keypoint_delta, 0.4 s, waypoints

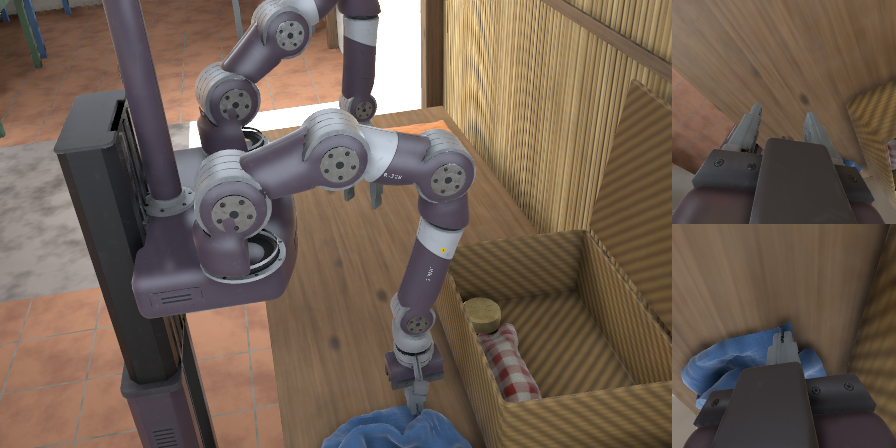R 71 992 902, 0 100 0, 98 0 22, 2. L -1 801 1334, -1 100 -1, 82 0 -57, 61. Base. Camera 1011, -4 54 84, 100 8 0

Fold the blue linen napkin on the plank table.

R497447505495500499503500501 L500500500 B500500500
